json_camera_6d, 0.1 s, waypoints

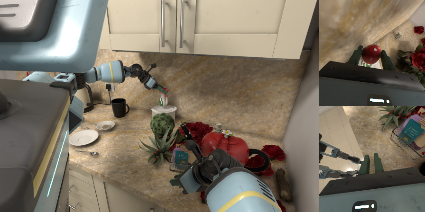R 55 251 597, -51 46 72, 67 -31 68, 14. L 27 -92 1053, 78 48 41, 23 40 -89, 53. Camera 555, -1 -91 -41
{"right": {"position": [0.055, 0.251, 0.597], "rotation": [-0.539, -0.829, 0.150, 0.667, -0.312, 0.677], "gripper": 0.014}, "left": {"position": [0.027, -0.092, 1.053], "rotation": [0.587, -0.785, -0.198, 0.229, 0.395, -0.890], "gripper": 0.053}}

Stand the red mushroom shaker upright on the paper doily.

{"right": {"position": [0.055, 0.250, 0.597], "rotation": [-0.539, -0.830, 0.144, 0.667, -0.316, 0.675], "gripper": 0.014}, "left": {"position": [0.027, -0.082, 1.057], "rotation": [0.586, -0.785, -0.202, 0.221, 0.395, -0.892], "gripper": 0.044}}
